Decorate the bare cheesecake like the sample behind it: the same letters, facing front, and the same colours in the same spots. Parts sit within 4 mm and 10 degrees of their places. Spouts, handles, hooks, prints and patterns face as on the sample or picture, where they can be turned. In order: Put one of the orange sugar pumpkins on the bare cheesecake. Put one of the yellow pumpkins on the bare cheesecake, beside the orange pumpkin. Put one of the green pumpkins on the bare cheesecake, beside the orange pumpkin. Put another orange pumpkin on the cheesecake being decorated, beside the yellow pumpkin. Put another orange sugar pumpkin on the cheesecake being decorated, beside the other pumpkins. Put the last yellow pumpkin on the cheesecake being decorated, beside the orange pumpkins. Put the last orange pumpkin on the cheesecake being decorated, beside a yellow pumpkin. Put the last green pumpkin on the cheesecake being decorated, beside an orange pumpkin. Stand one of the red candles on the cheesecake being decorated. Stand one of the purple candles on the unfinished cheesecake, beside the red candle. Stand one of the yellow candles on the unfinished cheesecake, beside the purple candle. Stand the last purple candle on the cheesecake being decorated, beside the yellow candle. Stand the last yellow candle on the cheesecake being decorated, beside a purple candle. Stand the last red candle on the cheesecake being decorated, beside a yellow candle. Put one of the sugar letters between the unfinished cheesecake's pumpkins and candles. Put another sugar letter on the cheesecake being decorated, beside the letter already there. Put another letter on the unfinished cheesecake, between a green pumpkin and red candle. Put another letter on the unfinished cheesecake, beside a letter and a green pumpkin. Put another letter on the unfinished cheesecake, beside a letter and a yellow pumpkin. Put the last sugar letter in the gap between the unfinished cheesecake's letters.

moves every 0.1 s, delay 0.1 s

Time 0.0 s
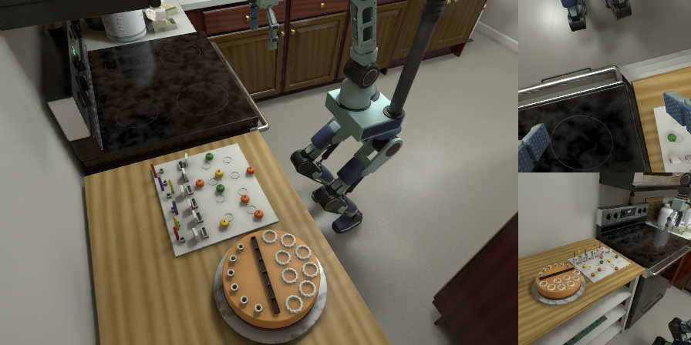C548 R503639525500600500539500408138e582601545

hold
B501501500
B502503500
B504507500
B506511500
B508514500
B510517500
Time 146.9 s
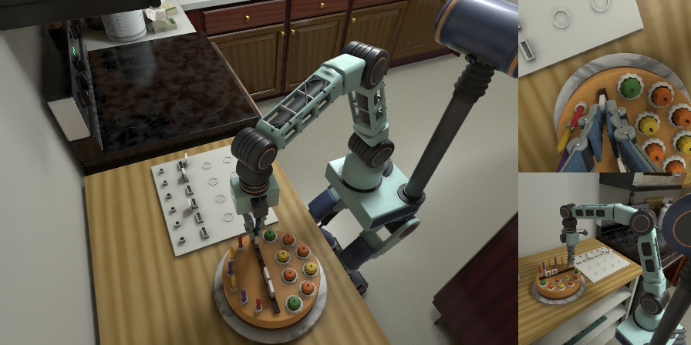C548 R497683364500600500596500529007e559605426

hold
R500501500500501500500
R500504500
R500507500
R500508500
R500507500
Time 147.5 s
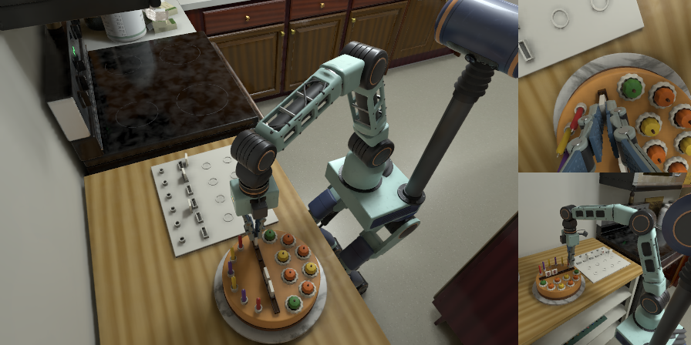C548 R497685364500600500596500528007e558605426

R500507500
R500507500
R500507501
R500506501
R500504500
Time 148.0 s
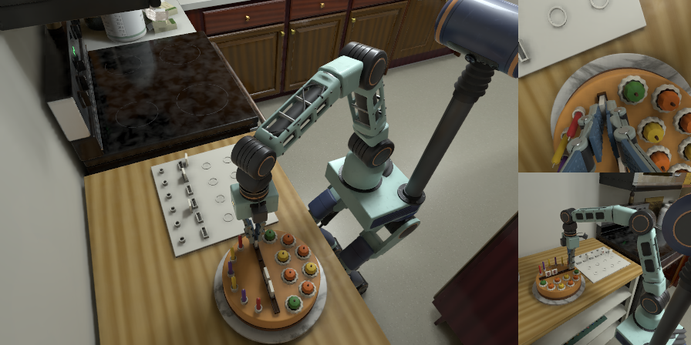C548 R497688364500600500596500528007e558605426

hold
R500503500500500500500
hold
R500500500
hold
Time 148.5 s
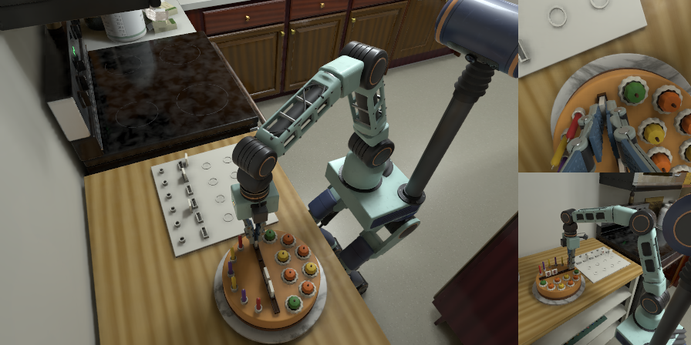C548 R497689365500600500596500528007e558605426

hold
hold
R500500500500500500507
hold
hold
hold
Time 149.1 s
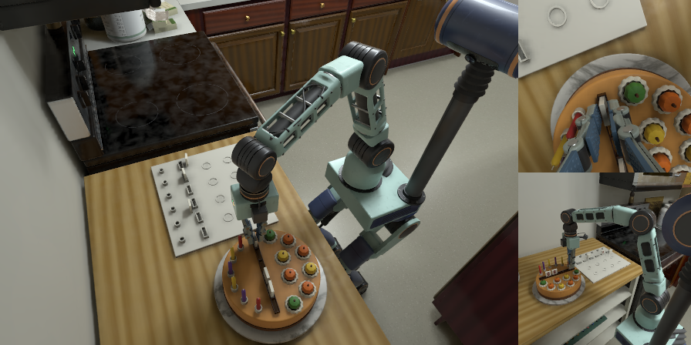C548 R497689365500600500596500528014e558605426

hold
R500495500
R500489500
R497481503499500500500
R493477508498499500500
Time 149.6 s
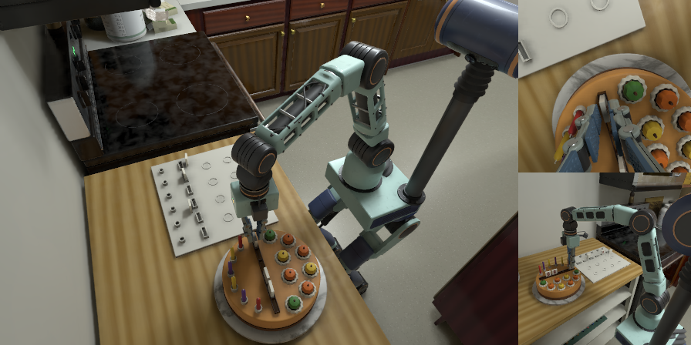C548 R497685365500600500596500528014e559605426

R483483521497499500500
R472495534497499500514
R464505544497499500500
R460509548496499500500
R460510549496498500500
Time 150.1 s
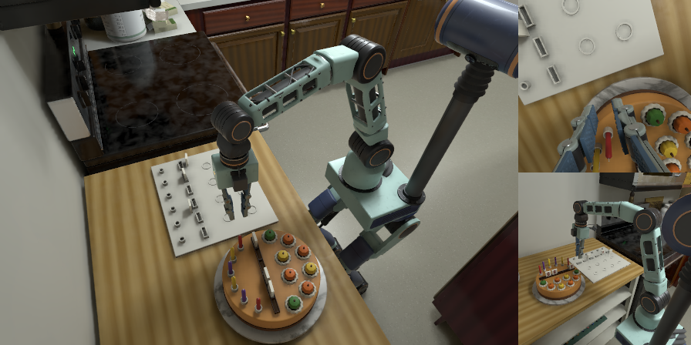C548 R484681381500600494596502530027e558604432

R459510549497498500500
R460510549497499500500
R461509548496499500500
R461509548496498501500
R460510548497498501500
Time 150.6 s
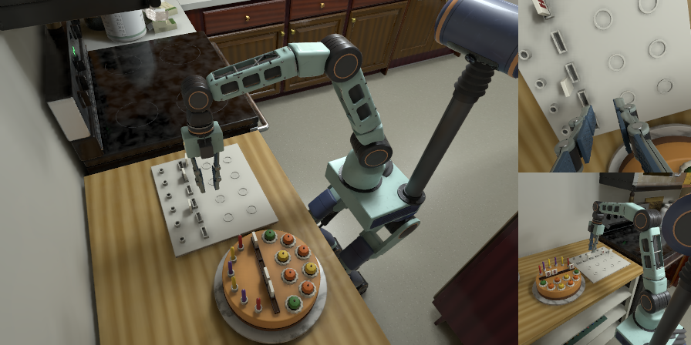C548 R462686408501599487595503532028e547608439

R460510548497499501500
R461510548497499501500
R466512542497499501500
R472516533497499500500
R482517520497499501500
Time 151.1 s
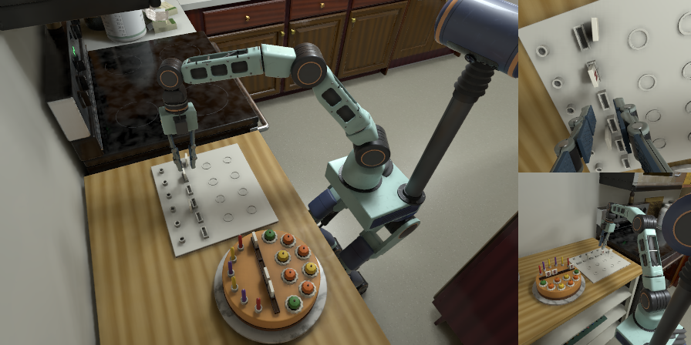C548 R442692432501598480594506535028e531619449

R492515509498499501500
R499508503
R500503500
hold
hold
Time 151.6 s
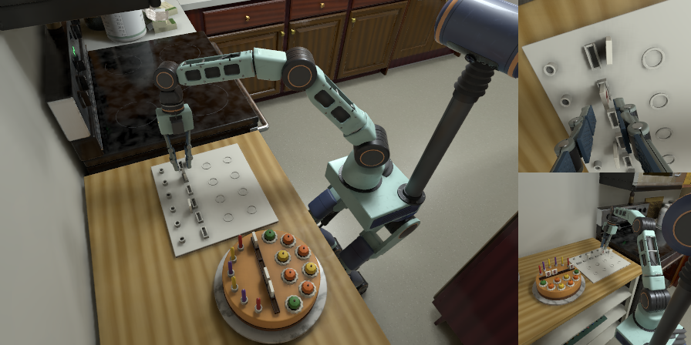C548 R439698436501598478593507536028e526624452

R500504500500499500491
R500510500
R500514500
R500515500
R500514500
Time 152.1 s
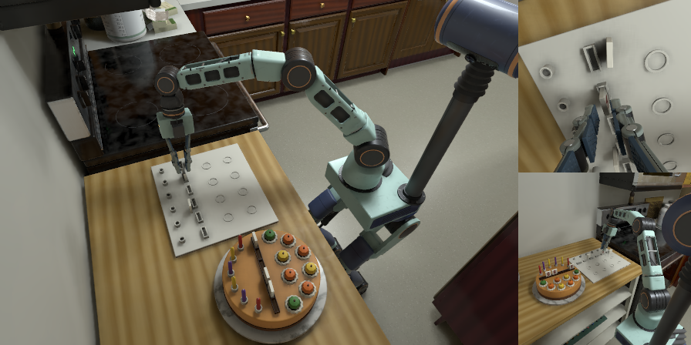C548 R439702436501598478593507537019e525624453

R500510500
R500505500
hold
hold
R500500500500500500488
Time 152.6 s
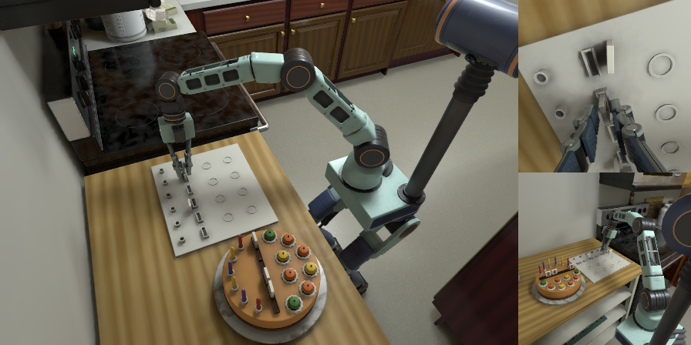C548 R439706436501598478593507537019e525625453

hold
hold
hold
hold
hold
R500493500
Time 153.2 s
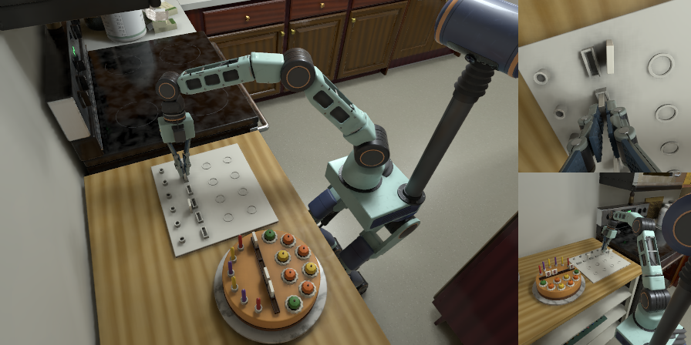C548 R439706436501598478593507537007e525625453

R500484500500499500500
R502471497
R505461492500500500500
R511458483500501500500
R516461475500501499500
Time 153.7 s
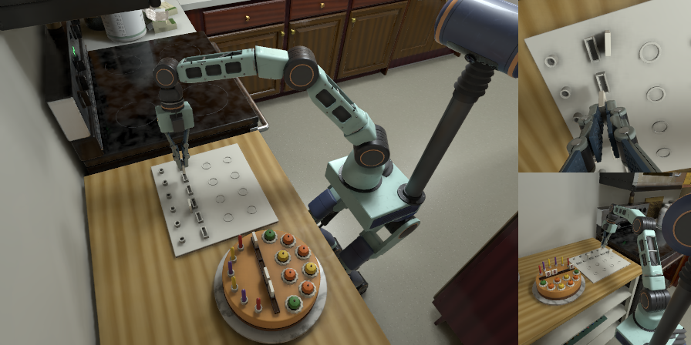C548 R440692434501598478593507537007e527623452

R522466465500501499500
R527471457500501499500
R530477452501501499500
R531482450501501499500
R532486448500501498500
